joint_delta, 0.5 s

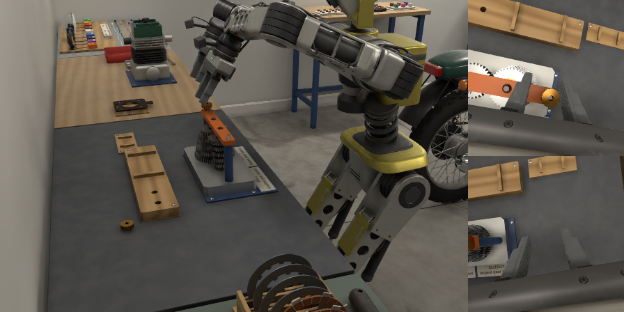R joints 96 74 -78 128 -99 83 47, 423 -272 203, 47 6 -88, 12 -99 0, 44. L joints 116 -4 -102 91 -95 79 97, 445 -96 194, 50 1 -86, 3 -100 0, 40. Torso joints 372. Base. Camera 710 1248 648, -23 -88 -42, -97 26 -1

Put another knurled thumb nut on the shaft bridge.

R527342486378649559240504 L459643451508453437383508 B500500500
